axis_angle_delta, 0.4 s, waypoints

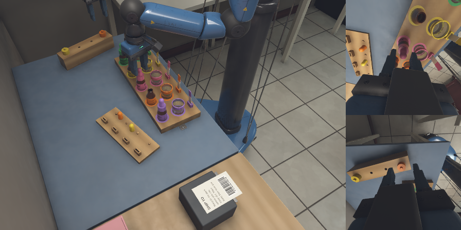R 481 -240 145, 0 0 -100, -95 -30 0, 46. L 407 119 122, 0 0 -100, -91 -41 0, 35. Base. Camera 555 880 792, -22 -60 -77, -94 34 0

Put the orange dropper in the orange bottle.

right position: 0.0 0.0 0.0
left position: 0.6 2.4 3.5; rotation: 0.05 0.10 -0.99 0.5
base: 0.0 0.0 0.0
